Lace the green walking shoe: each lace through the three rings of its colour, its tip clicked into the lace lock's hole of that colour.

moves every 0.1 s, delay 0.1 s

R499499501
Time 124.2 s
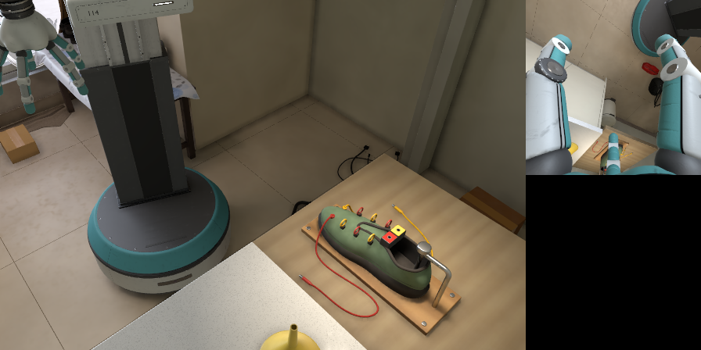C544 R383629458500600500595500532158t500410647i585472647m553573647r447573647l415472647e388508542

Ri502499499l498499499
Ri510497495l490497495
Ri519494490l481494490
Ri518494489l482494489
Ri517495487l483495487
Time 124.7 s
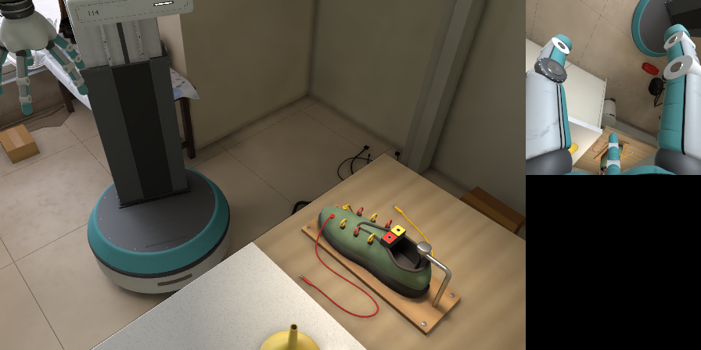C544 R383629458500600500595500532158t500410647i600467640m553573647r447573647l400467640e388508541

hold
Ri509497492l491497492
hold
Ri504498496l496498496
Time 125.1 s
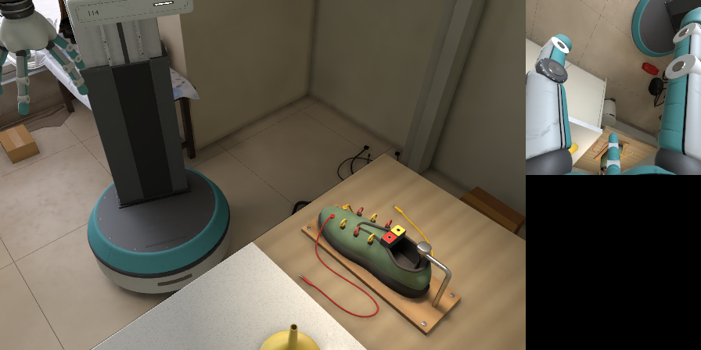C544 R383629458500600500595500532158t500410647i610464632m553573647r447573647l390464632e388508541

R500499501500501500500t500504500m498497500r502497500
R501499501500503500500t500507500m496494500r504494500
R504499500500507500500t500510500m494492500r506492500
R506499500500512500500t500510500m494492500r506492500
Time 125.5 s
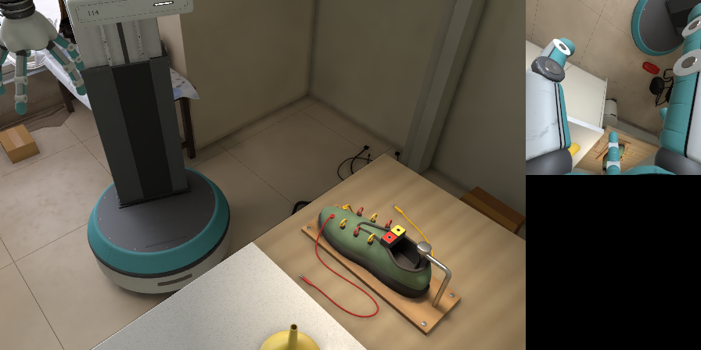C544 R383629458500600500596500529152t500416647i612463630m549568647r451568647l388463630e388508541

R509499500500516500500t500508500m494492500r506492500
R511499499500520500500t500506500m494492500r506492500
R513499499500524500500t500505500m494491500r506491500
R515499499499527500500t500506500m494491500r506491500
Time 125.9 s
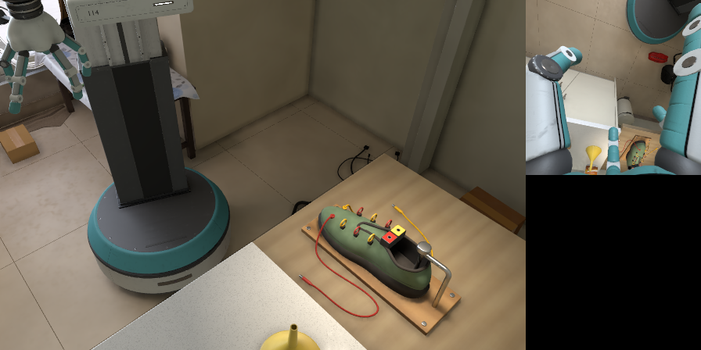C544 R388629457500600501600500502128t500427647i612463629m542558647r458558647l388463629e389508541

R515499498499528499500t500507500m494491500r506491500
R515498498500528499500t500508500m493491500r507491500
R515498499500528500500t500508500m493491500r507491500
R515499499500528500500t500508500m493491500r507491500
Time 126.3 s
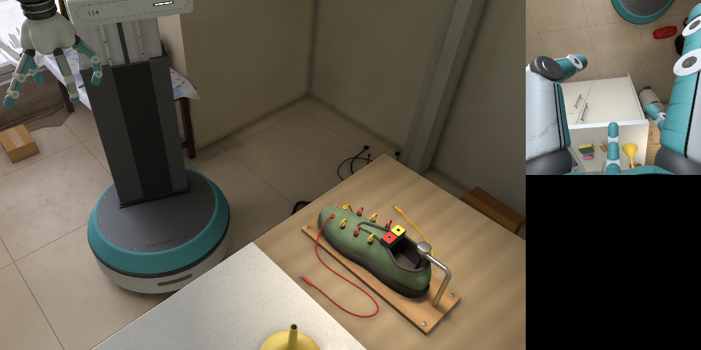C544 R395628456500600500592500461104t500435647i612463629m534547647r466547647l388463629e391509540

R515499498500528499500t500508500m493491500r507491500
R515499498500528499500t500508499m493491496r507491496
R515498499500528500500t500508499m493491492r507491492
R515498499500528500500t500509500m494491489r506491489
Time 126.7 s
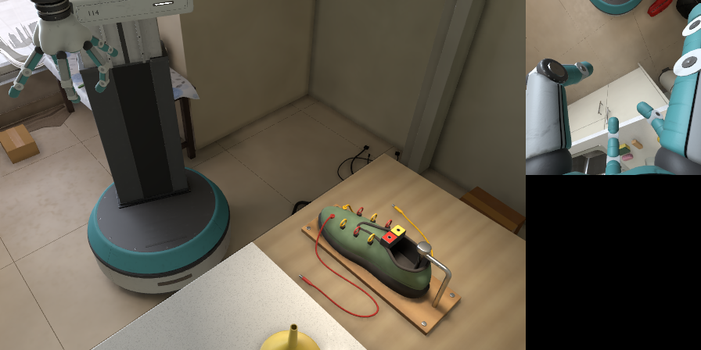C544 R402628455500600500567500426078t500446646i612463629m525535645r475535645l388463629e393509539

R515498498499528500500t500510499m494491490r506492490
R515498498499528500500t500511495m494492493r506492493
R515499499499528500500t500511491m494492497r506491497
R515499499499528500500t500511489m494492499r506491499
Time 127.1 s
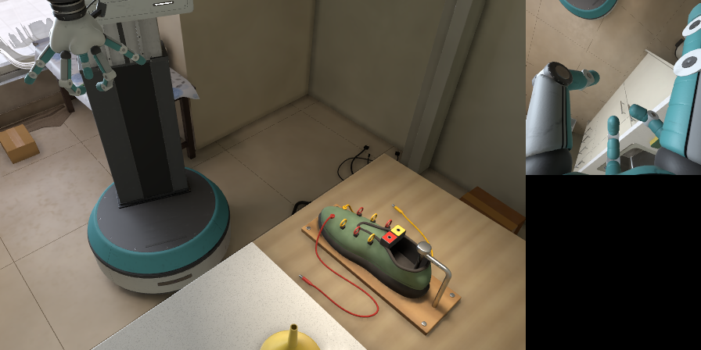C544 R409628453499600499530500405051t500459643i612463629m518524633r482525633l388463629e395509538

R515498499499528500500t500510491m494491499r506491499
R515498498498528500500t500510495m497495499r503495499
R515499498498528501500t500508499m497496500r503496500
R515499499498528501500t500506500m498497500r502497500
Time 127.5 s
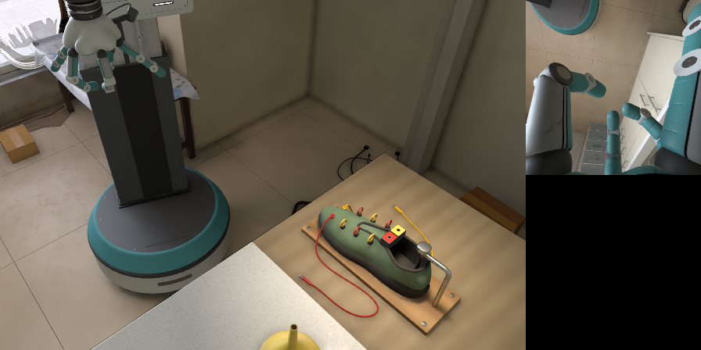C544 R416627452498600498488498401029t500472633i612463629m512516632r488516632l388463629e397510538

R515498499498528501500t500505500m498497500
R514498498498528501500t500506500
R515498498498528501500t500506500
R515499499498528501500t500503499
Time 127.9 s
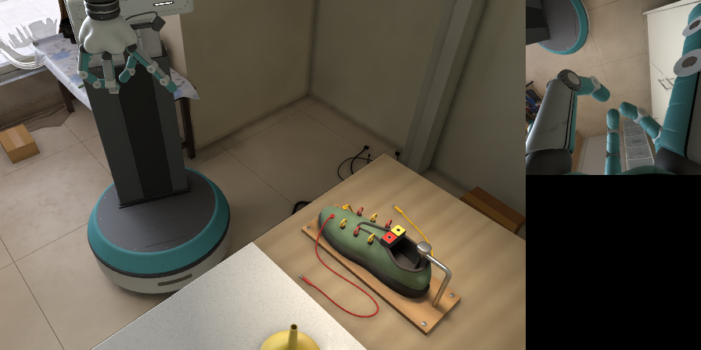C544 R423627451494600497448494415019t500480633i612463629m510513633r490513632l388463629e400511536

R515499499498528502500t500504497i498501501m497497498r503497498l502501501
R515498498498528502500t500502500i501500500m499500500r501500500l499500500
R515498498498528501500t500503499i500501500m499498499r502498499l500501500
R515498498497528501500t500500501i502500499m501501501r499501501l498500499
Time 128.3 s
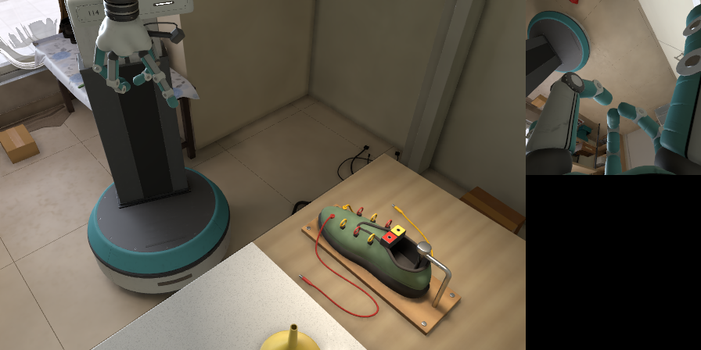C544 R430627450490599497418490444014t500484632i612464630m508512632r492512632l388464630e404512534

R514499498497526501500
R513499499498524501500
R510499499499521501500
R508499499499518501500
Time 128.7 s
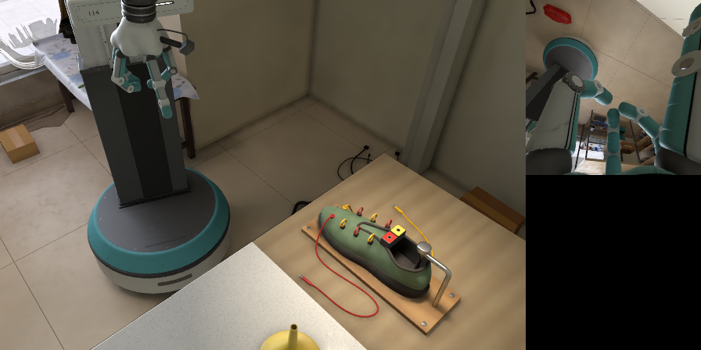C544 R437626449487599498403487480015t500484632i613464629m509512632r491513632l387464629e407514531

R505499499499513500500
R503498500499508500500
R501498501499504500500
hold
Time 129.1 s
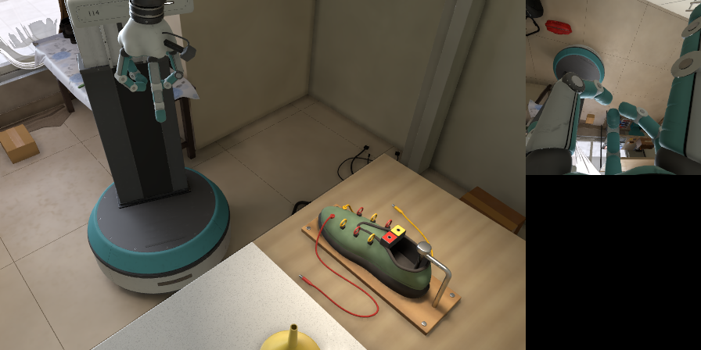C544 R439626448486599499401486497015t500484632i613464629m509512632r491513632l387464629e409515530

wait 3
R498499501
R497499501
R497498501
hold
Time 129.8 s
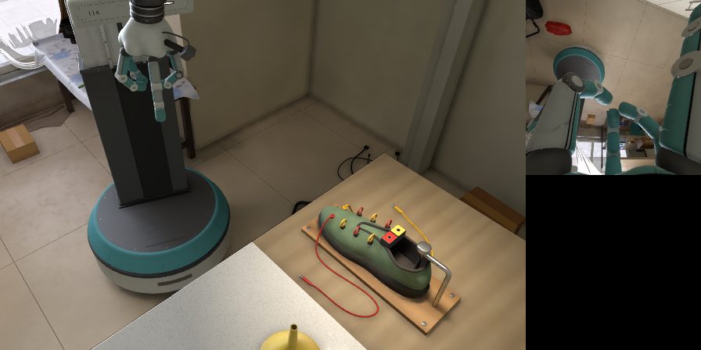C544 R439626449486599499401486497015t500484632i613464629m509512632r491513632l387464629e409515530

hold
hold
B502499502
B506497507
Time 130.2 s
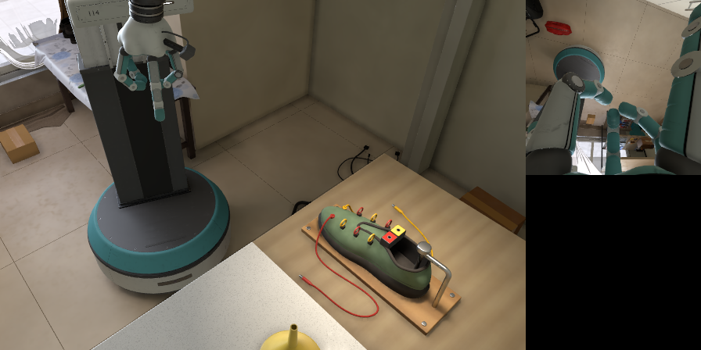C544 R439626449486599499401486497015t500484632i613464629m509512632r491513632l387464629e409515530

B512494514
B519491520
B526489526
B531487533
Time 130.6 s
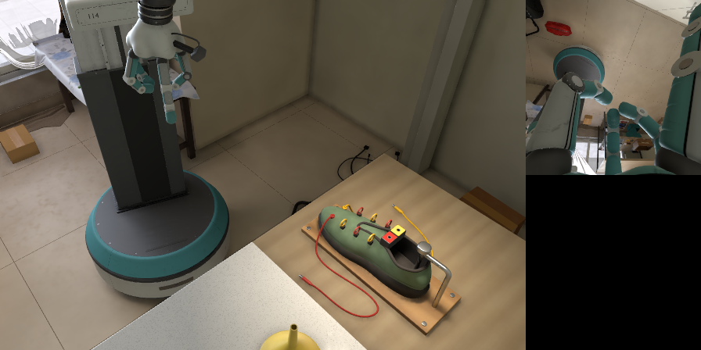C544 R445626445486599498401486492015t500484632i613464629m509512632r491513632l387464629e410515526

B536484539
B540482543
B544481547
B547481550
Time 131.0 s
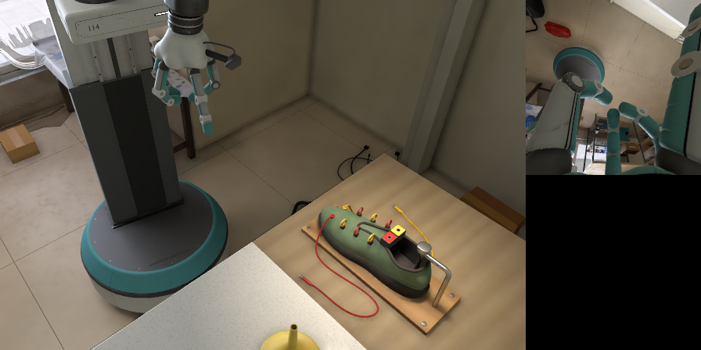C544 R460626435486599497403486480015t500484632i613464629m509512632r491513632l387464629e416515512

B549480552
B550479554
B551478555
B551478555
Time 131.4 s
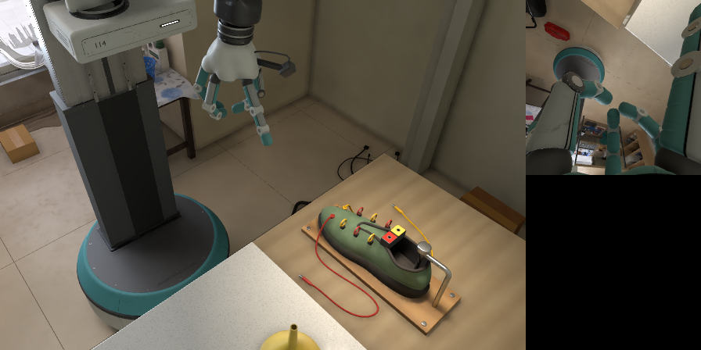C544 R483626425487599495407486465015t500484632i613464629m509512632r491513632l387464629e426515495

B551479554
B549480552
B546481549
B542482546
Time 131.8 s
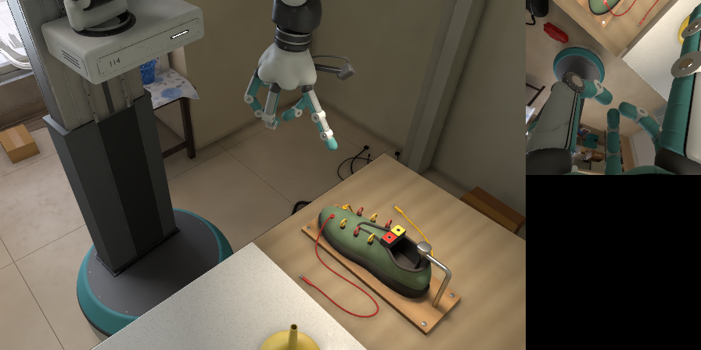C544 R506626419488599493414486451015t500484632i613464629m509512632r491513632l387464629e439515479

B538483542
R498499501 B534485537
B529487531
B523490525
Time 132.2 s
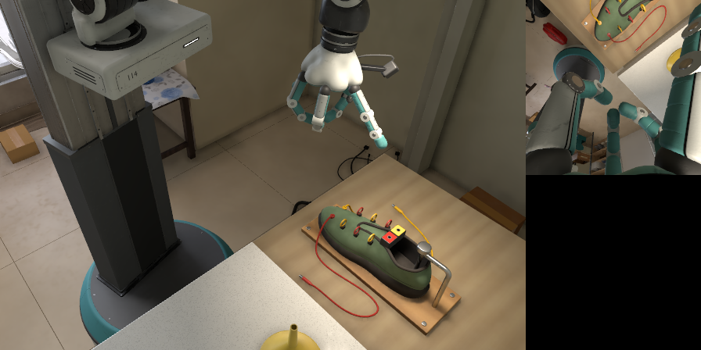C544 R524626418489599491421486440015t500484632i613464629m509512632r491513632l387464629e451515468

B517493518
B510495511
B505497505
B506498501
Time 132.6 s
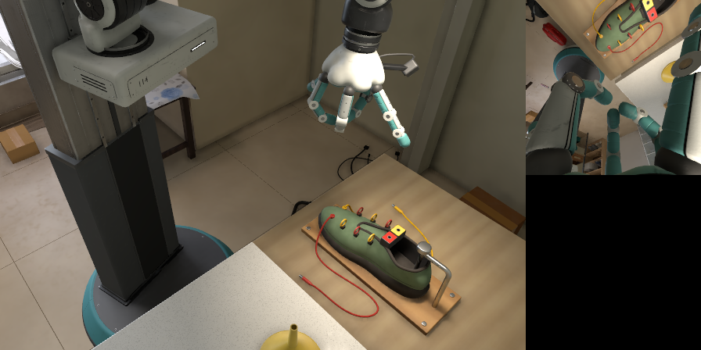C544 R532626418489599491424486437015t500484632i613464629m509512632r491513632l387464629e457515464

B515496500
B527493500
B536490500
B539489500
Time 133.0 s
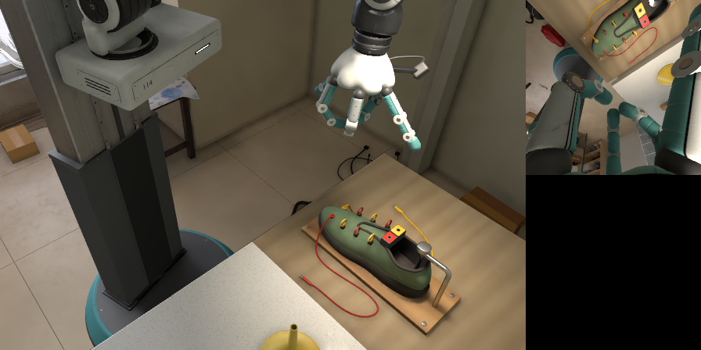C544 R537626413490599490424486437015t500484632i613464629m509512632r491513632l387464629e462515459

B536490500
B529492500
R496497503500500500500 B519494500
B508498500
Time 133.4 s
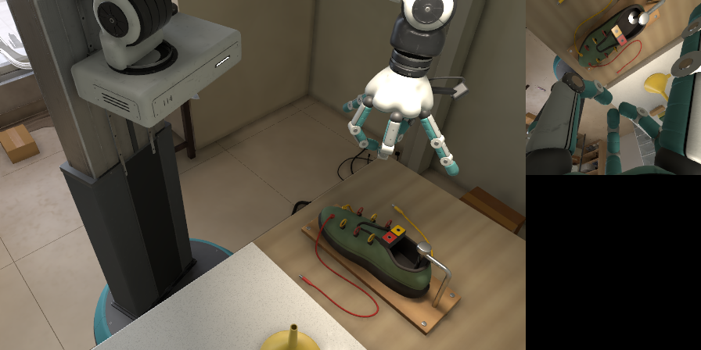C544 R548626400489599491424486437015t500484632i613464629m509512632r491513632l387464629e472515447

hold
hold
hold
hold
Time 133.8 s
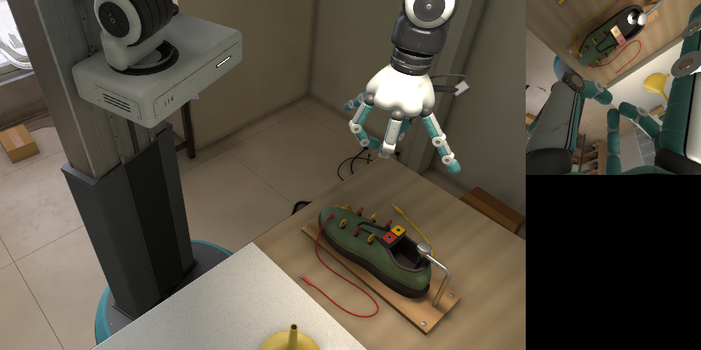C544 R547626400489599491424486437015t500484632i613464629m509512632r491513632l387464629e473515445

hold
hold
hold
hold
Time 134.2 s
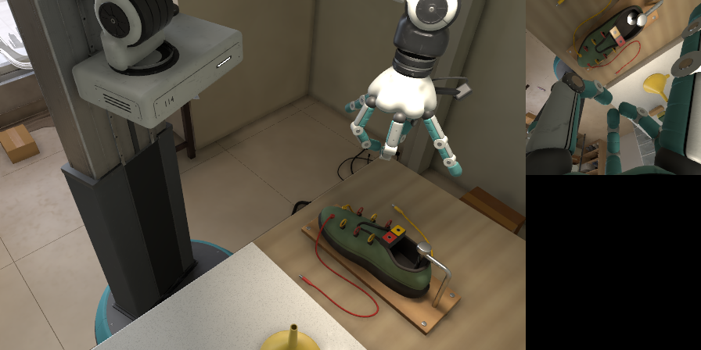C544 R548626400489599491424486437015t500484632i613464629m509512632r491513632l387464629e474515445

R498501500
R499506499e501507499
R499513499e501515500
R498519500e501520500
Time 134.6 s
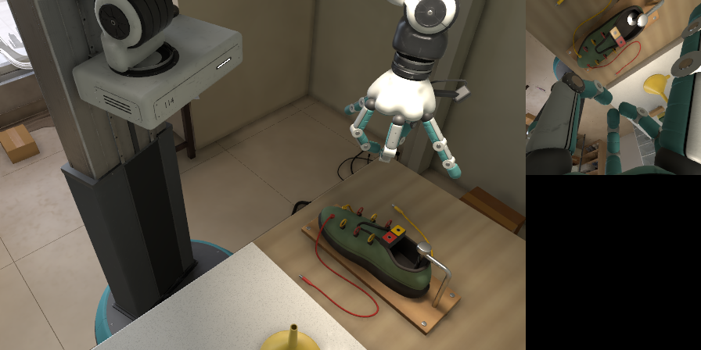C544 R548628400489599491424486437015t500484632i613464629m509512632r491513632l387464629e474516445

R498524500e502522499
R498523500e502522499
R498520499e501521500
R498520499e501521500
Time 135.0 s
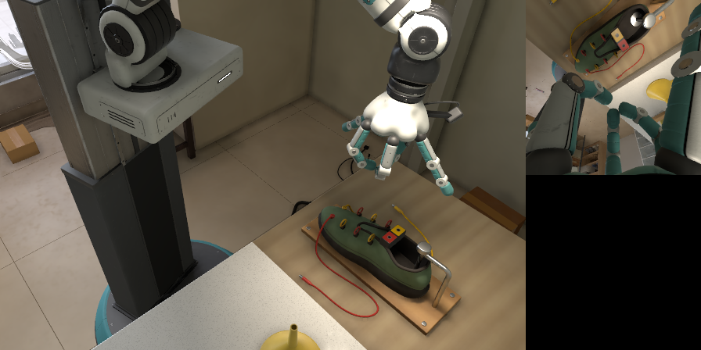C544 R548639400489599491424486437015t500484632i613464629m509512632r491513632l387464629e475525445

R498520500e501521500
R499519500e501521500
R499519500e501521500
R498519500e501521500
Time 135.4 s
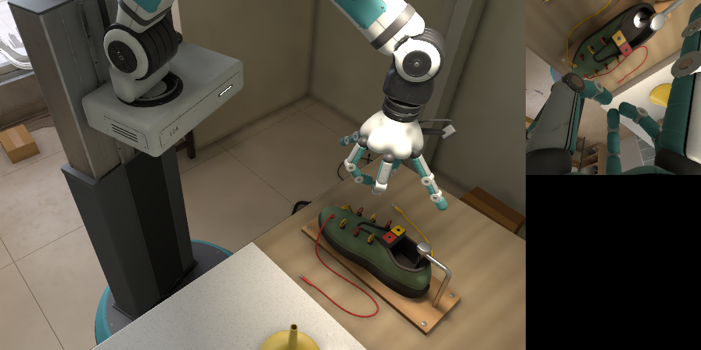C544 R548648400489599491424486437015t500484632i613464629m509512632r491513632l387464629e475534445

R498519500e500521500
R498519499e500521500
R499516499e499520500
R499509500e498516501
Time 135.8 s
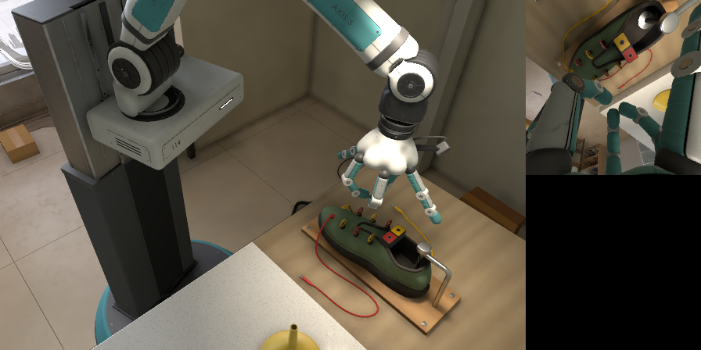C544 R548657400489599491424486437015t500484632i613464629m509512632r491513632l387464629e475543445

hold
hold
hold
hold
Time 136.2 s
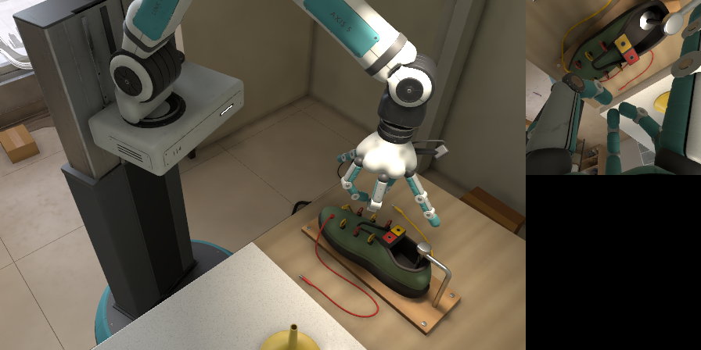C544 R548658400489599491424486437015t500484632i613464629m509512632r491513632l387464629e474547445

hold
R498501498500496500500
R498501496500490500500
R497501494501483501500
R497502492501477501500
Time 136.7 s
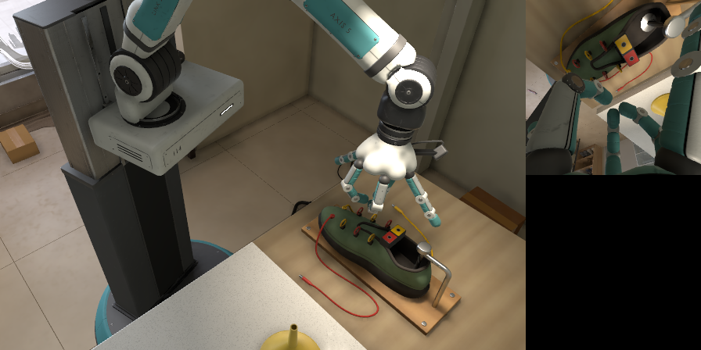C544 R548658399490599490429486431015t500484632i613464629m509512632r491513632l387464629e474547445

R497503490501473501500
R497502490501471501500
R497502491501471501500
R497502491500471501500
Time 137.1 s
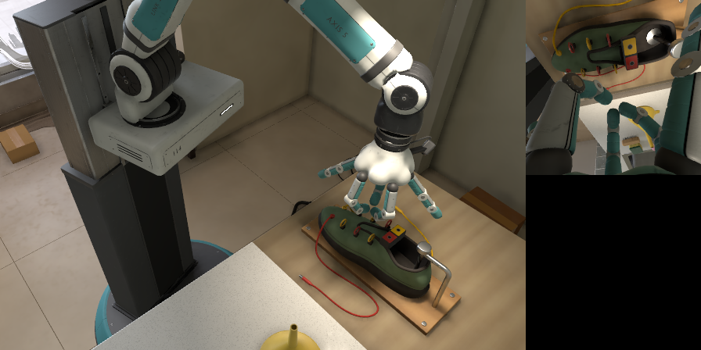C544 R547660395492599488461486409015t500484632i613464629m509512632r491513632l387464629e473547444

R497503490500470501500
R498502490500470501500
R497502490500471502500
R497503490500471502500
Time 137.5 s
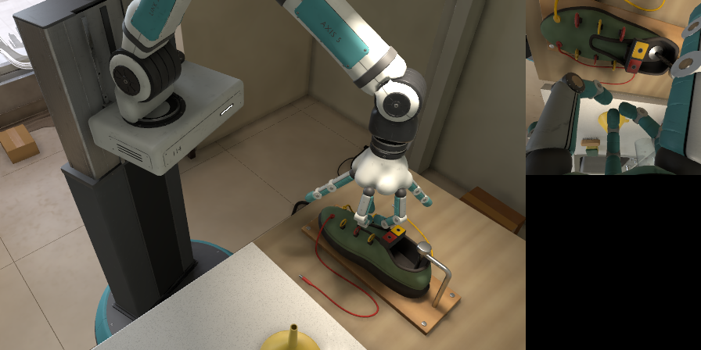C544 R547661391496599486504486401015t500484632i613464629m509512632r491513632l387464629e473547443

R497503491500471502500
R497503491500470502500
R497503490500470502500
R498504490500471501500
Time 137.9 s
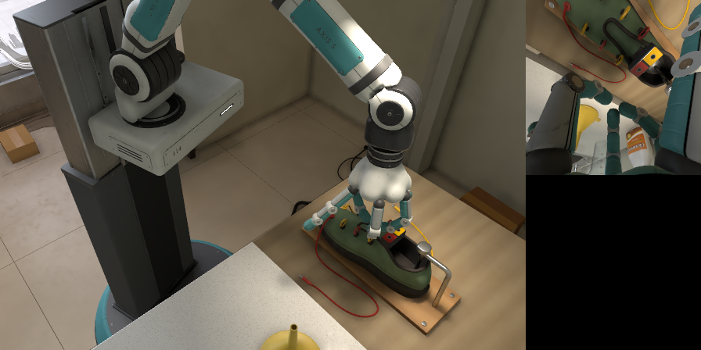C544 R546663387499599485547487413015t500484632i613464629m509512632r491513632l387464629e472547442

R497505491500471501500
R497507491500471502500
R497508490499470502500
R498508490499470501500
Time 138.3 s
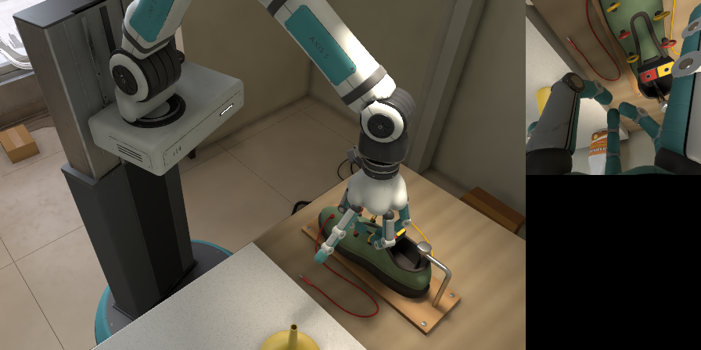C544 R545665383503599486581489442015t500484632i613464629m509512632r491513632l387464629e472548439

R497508491499471501500
R497509491499471501500
R497513490499471501500
R498517490499470501500
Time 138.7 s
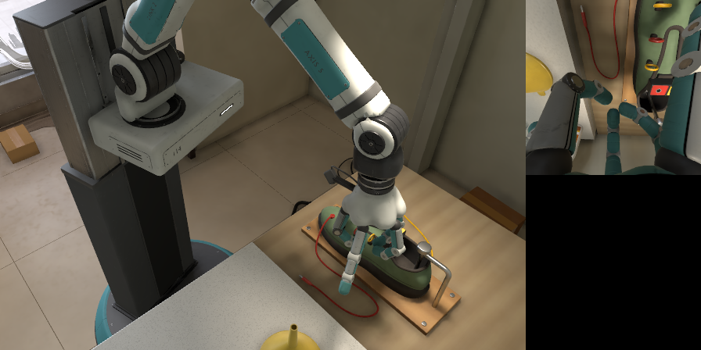C544 R545669379507599487598490483015t500484632i613464629m509512632r491513632l387464629e473549437

R498523491498470501500
R498527491498471501500
R497529491498471501500
R497530490498471500500
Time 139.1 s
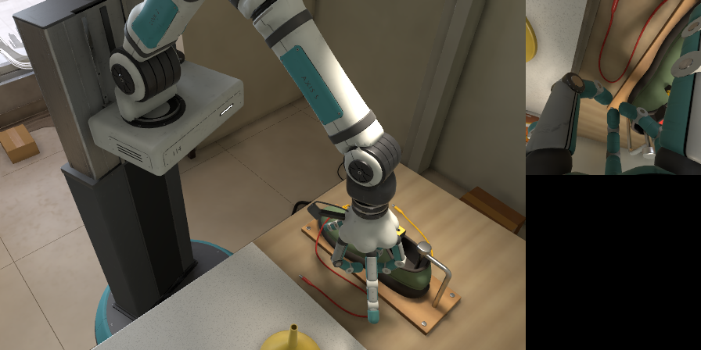C544 R545679375511599489596492527015t500484632i613464629m509512632r491513632l387464629e476553431

R497529490499471500500
R498527492499473501500
R498520494498480501500
R498512496499487500500
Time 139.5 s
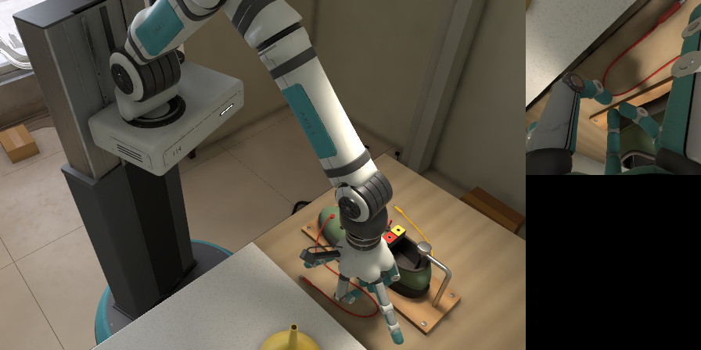C544 R544692371514599493576494565015t500484632i613464629m509512632r491513632l387464629e480560424

R498505498
R499502500
R500499501499500500500
hold
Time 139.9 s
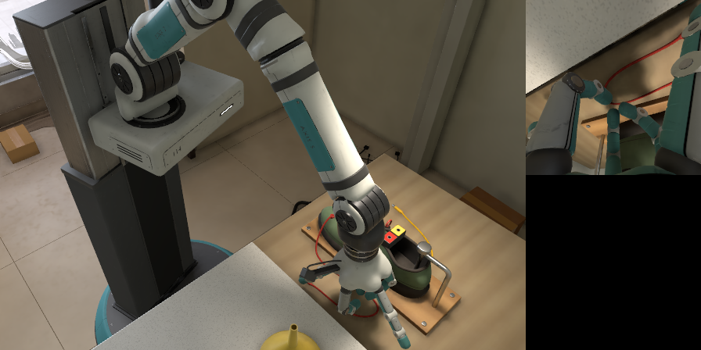C544 R544696369514599494568495573015t500484632i613464629m509512632r491513632l387464629e481562422

R499499500
hold
R499502500
R499506500
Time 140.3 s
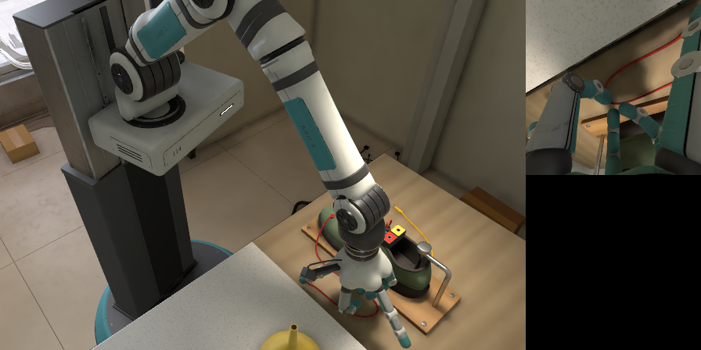C544 R544696370514599493568496574015t500484632i613464629m509512632r491513632l387464629e481562422

R499509500
R499509500
R499507500
R499504500
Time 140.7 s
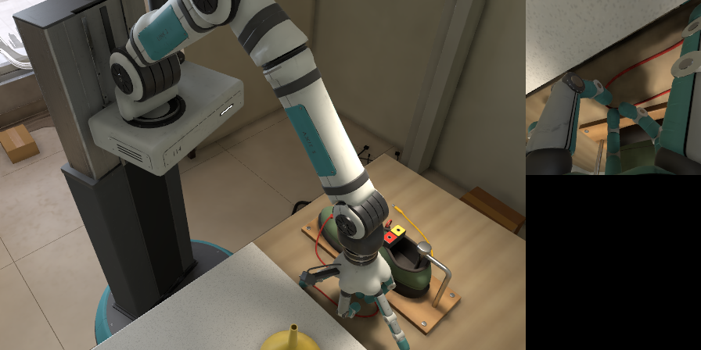C544 R544700369514599493568496574015t500484632i613464629m509512632r491513632l387464629e483564421

R499501500500502499500
R500500500500503500500
R501499500500505500500
R502499500500506500500
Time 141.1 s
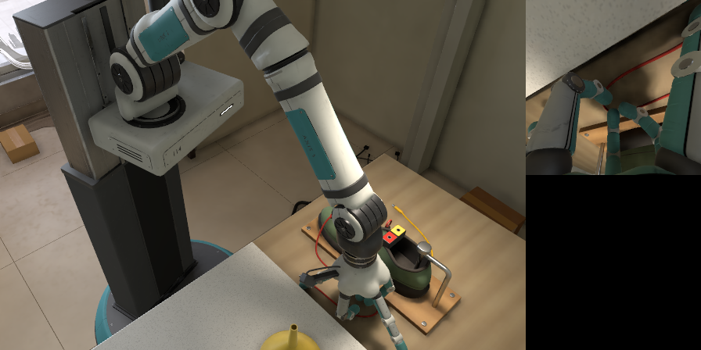C544 R544701369514599493569495572015t500484632i613464629m509512632r491513632l387464629e483565421

R501499499500507500500
R501499499500507500500
R501499499500507500500
R501499500500507500500
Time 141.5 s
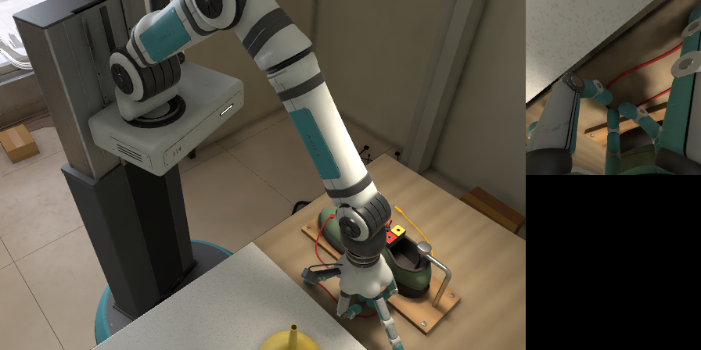C544 R545701369513599492576495565015t500484632i613464629m509512632r491513632l387464629e484565421

R501499500500507499500
R501499500500506499500
R501499499500505500500
R500499500500503500500
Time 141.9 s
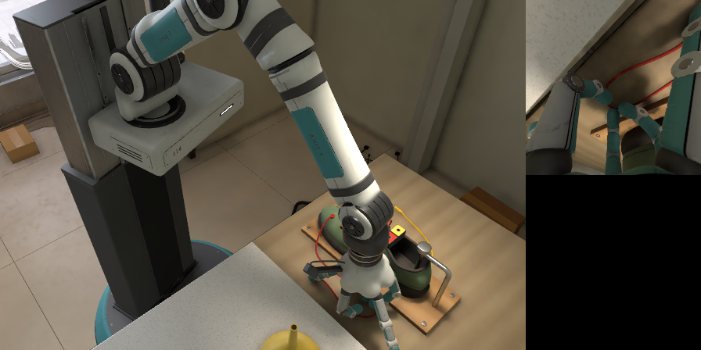C544 R546701369513599490582495557015t500484632i613464629m509512632r491513632l387464629e485566421

R499496500501501501500
R497493501502500502500
R493492504502498503500
R488492508502496503500
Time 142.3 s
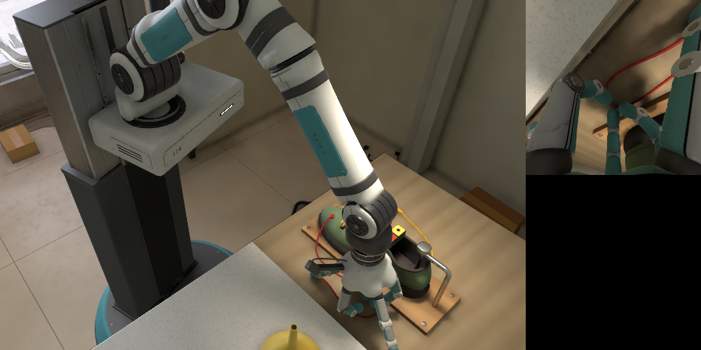C544 R546700369511599492584496554015t500484632i613464629m509512632r491513632l387464629e485565421

R484494513503495504500
R482496516503495505500
R481498517503494505500
R481498517503494504500
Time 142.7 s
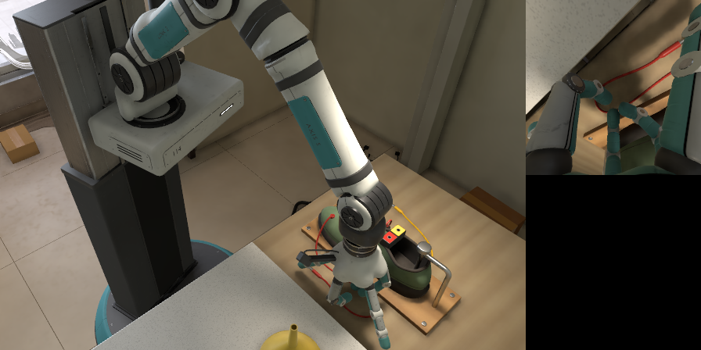C544 R540698374505600496580498560015t500484632i613464629m509512632r491513632l387464629e482562423

R481500518503496503500
R482502518502498502500
R484504516
R488503513
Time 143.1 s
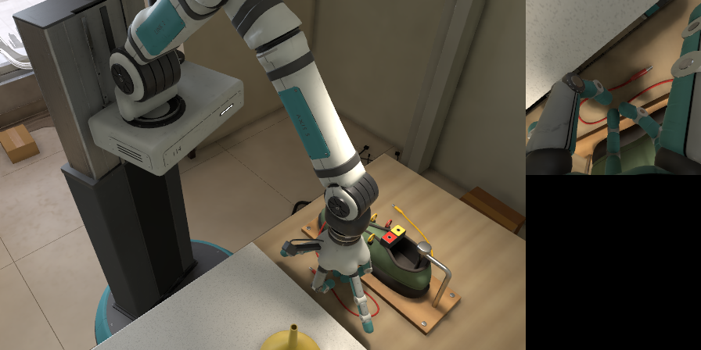C544 R532698382501600500576500565015t500484632i613464629m509512632r491513632l387464629e480559426

R493501507
hold
R499500500
hold
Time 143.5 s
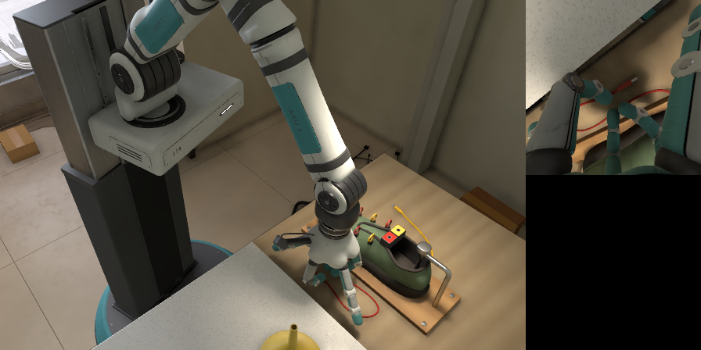C544 R529699386500600500576500565015t500484632i613464629m509512632r491513632l387464629e479557427

hold
hold
R499503499500497500500
R499508499500495500500
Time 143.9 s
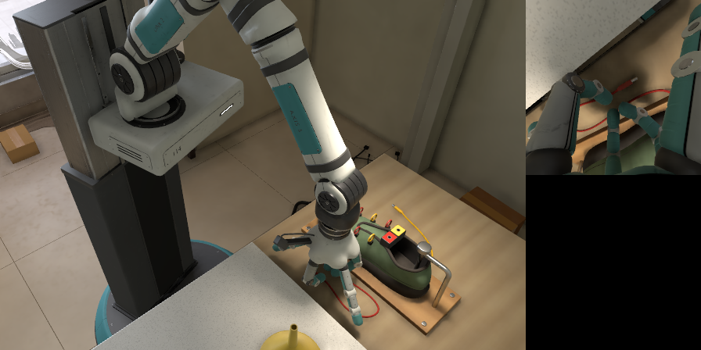C544 R529699386500600500576500565015t500484632i613464629m509512632r491513632l387464629e479558427

R499512499500494500500
R499513499500495500500
R498510499500497500500
R498506500
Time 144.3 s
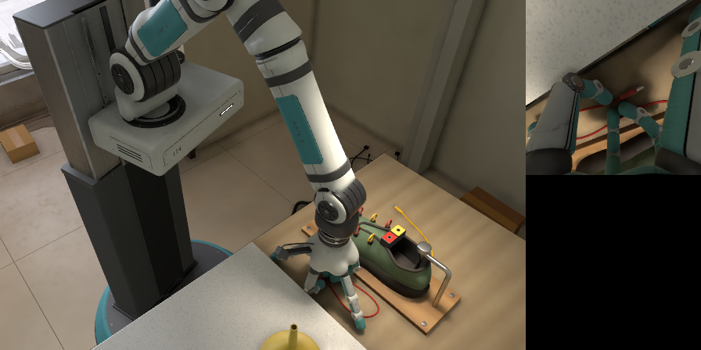C544 R529705385500600500571500571015t500484632i613464629m509512632r491513632l387464629e482560425

hold
hold
Rt500503501m498498501r502498501
Rt500504501m497497501r503497501
Rt500504501m497497501r503496501
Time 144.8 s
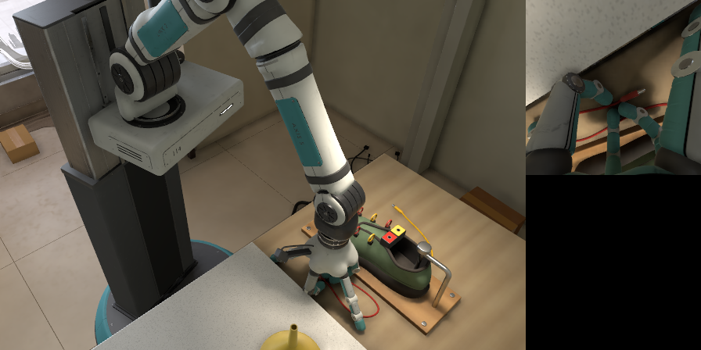C544 R529705385500600500570500571014t500485632i613464629m509512632r491512632l387464629e482561425

Rt500505500m497496500r503496500
Rt500505500m497496500r503496500
Rt500505500m497496500r503496500
R498502500t500505500m496496502r504496501
